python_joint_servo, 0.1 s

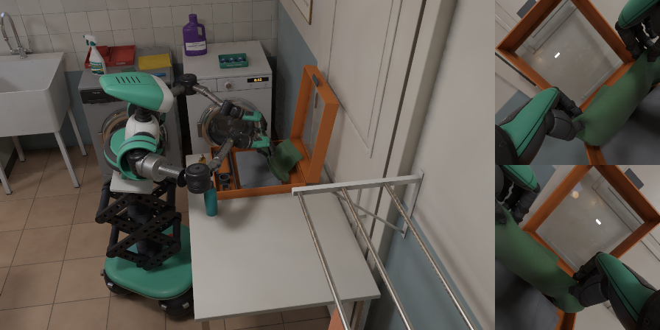R joints 108 41 -98 109 33 -58 72, 633 -58 166, 44 2 -90, 87 24 43, 2, tips 17 34 124, 22 52 126, 3 50 127, -13 47 122, -28 49 109. L joints 101 53 -89 115 33 -60 66, 624 133 167, 43 1 -90, -89 17 -43, 1, tips 14 -36 124, 21 -52 126, 3 -51 127, -13 -48 122, -28 -49 110. Torso joints 186. Base. Camera 370 -1726 1418, 7 78 -62, 99 -10 -1
right.servo_j([1.891, 0.716, -1.710, 1.895, 0.577, -1.020, 1.263])
right.gripper.move(0.002)
right.move_thumb(0.017, 0.034, 0.124)
right.move_index(0.022, 0.052, 0.126)
right.move_middle(0.003, 0.050, 0.127)
right.move_ring(-0.013, 0.047, 0.122)
right.move_little(-0.028, 0.049, 0.109)
left.servo_j([1.764, 0.928, -1.561, 1.998, 0.571, -1.043, 1.158])
left.gripper.move(0.001)
left.move_thumb(0.014, -0.036, 0.124)
left.move_index(0.021, -0.052, 0.126)
left.move_middle(0.003, -0.051, 0.127)
left.move_ring(-0.013, -0.048, 0.122)
left.move_little(-0.028, -0.049, 0.110)
torso.move(0.186)
base.move(0.000, 0.000, 0.000)

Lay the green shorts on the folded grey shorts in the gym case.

right.servo_j([1.914, 0.732, -1.735, 1.939, 0.585, -1.035, 1.285])
right.gripper.move(0.000)
right.move_thumb(0.022, 0.079, 0.097)
right.move_index(0.018, 0.023, 0.111)
right.move_middle(0.006, 0.034, 0.117)
left.servo_j([1.760, 0.949, -1.559, 2.048, 0.562, -1.067, 1.173])
left.gripper.move(0.000)
left.move_thumb(0.022, -0.082, 0.096)
left.move_index(0.018, -0.024, 0.111)
left.move_middle(0.006, -0.034, 0.117)
left.move_ring(-0.013, -0.048, 0.121)
torso.move(0.185)
